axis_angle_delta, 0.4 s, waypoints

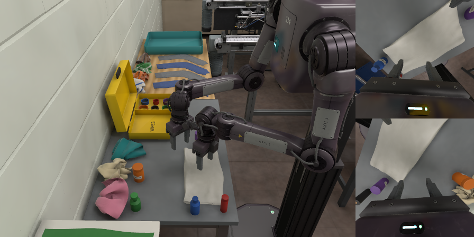R 457 -38 120, 0 0 -100, 74 67 0, 60. L 357 68 118, -1 0 -100, -60 -80 0, 61. Base. Camera 424 869 905, 4 -81 -59, -100 -4 -2

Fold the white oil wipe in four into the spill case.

right position: 0.4 1.0 -0.1; rotation: -0.01 0.02 1.00 7.8
left position: 0.4 -1.1 0.0; rotation: -0.09 -0.03 -1.00 3.2
base: 0.0 0.0 0.0
